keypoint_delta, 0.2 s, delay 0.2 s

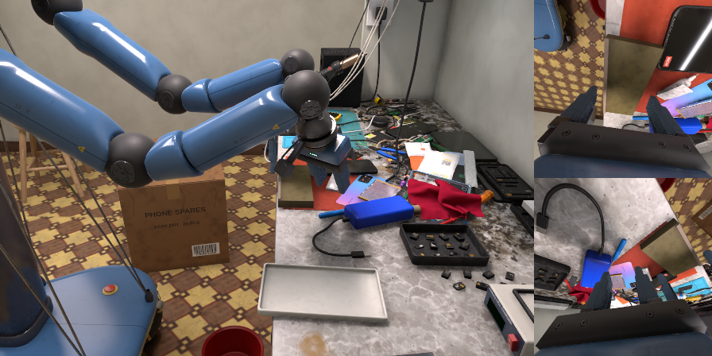R 127 391 726, 30 88 36, -78 0 63, 41. L 62 424 849, -1 94 -34, 100 0 -5, 87. Camera 474, 0 47 88, 100 0 0

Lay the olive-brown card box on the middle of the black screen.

R500500500 L500520502501499501501499500
